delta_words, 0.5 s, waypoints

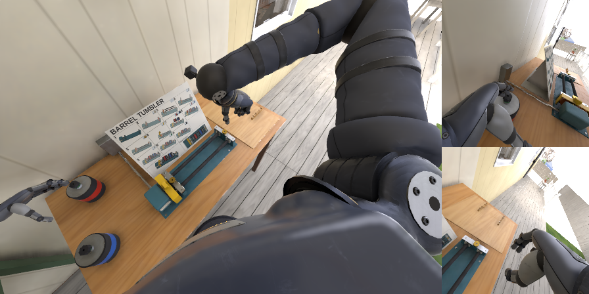R 43 391 369, 0 100 0, 67 0 74, 42, tips 15 18 124, 23 75 125, 6 75 125, -10 40 66, -22 39 60. L -598 563 118, 77 63 10, 12 1 -99, 96, tips 15 18 119, 21 -112 120, 4 -113 122, -12 -113 118, -28 -110 98. Base. Camera 1555, 0 85 52, 100 0 0

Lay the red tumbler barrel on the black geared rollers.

R right 0 close 1t500500500i500501501m500500500r500500499l500500499 L left 28 down 51 near 2 tipaway 7 ccw 33 tipright 16t500500500i500500500m500500499r500500500 B500500500
